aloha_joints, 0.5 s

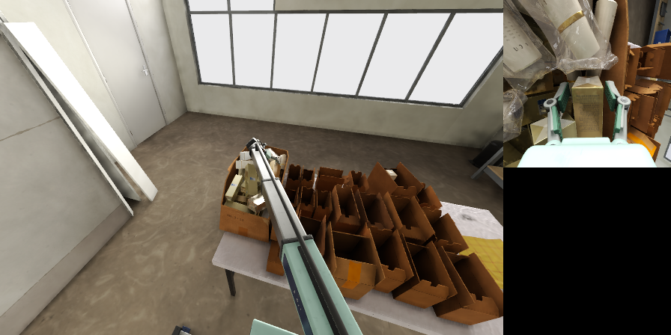R joints -26 84 281 286 -41 -87 22, 1029 311 182, 27 -60 -75, 4 -77 63, 61. Torso joints 674. Base. Camera 37 193 974, 74 21 -64, 27 -96 0
[-0.455, 1.463, 0.281, 0.286, -0.720, -1.510, 0.378, 0.63, 0.674, 0.000, 0.000, 0.000]

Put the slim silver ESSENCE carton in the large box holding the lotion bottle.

[-0.472, 1.486, 0.279, 0.285, -0.710, -1.536, 0.378, 0.63, 0.674, 0.000, 0.000, 0.000]
